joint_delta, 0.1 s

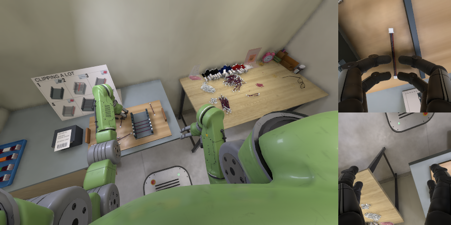R joints 5 -64 69 117 110 158 32, 282 -219 113, 9 -3 -100, 29 96 0, 126, tips 18 -79 144, 18 78 144, -18 78 144, -18 -78 144. L joints 1 4 56 44 133 130 25, 562 209 32, 0 1 -100, 29 96 1, 11, tips 18 13 130, 18 -13 130, -18 -14 130, -18 13 131. Torso joints 682. Base. Camera 99 -18 715, 51 -14 -85, -25 -97 0

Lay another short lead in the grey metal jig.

Rt500500500i500500500m500500500r500500500 L499499496508495507536499t500499500i500500500r500500500 B500500500
